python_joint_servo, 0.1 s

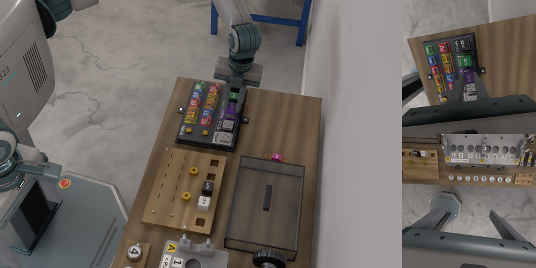R joints 127 70 -89 127 -58 109 -117, 382 -365 316, 0 0 -100, 0 -100 0, 128. L joints 94 49 -103 103 -86 82 -31, 582 288 41, -7 -1 -100, 99 11 -8, 27. Torso joints 664. Camera 798 -664 1085, -20 60 -77, 95 32 0
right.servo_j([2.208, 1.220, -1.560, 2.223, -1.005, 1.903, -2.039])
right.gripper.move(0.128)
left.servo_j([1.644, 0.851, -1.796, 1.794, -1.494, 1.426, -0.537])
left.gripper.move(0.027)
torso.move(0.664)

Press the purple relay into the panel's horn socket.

left.servo_j([1.641, 0.845, -1.800, 1.806, -1.508, 1.424, -0.516])
left.gripper.move(0.000)
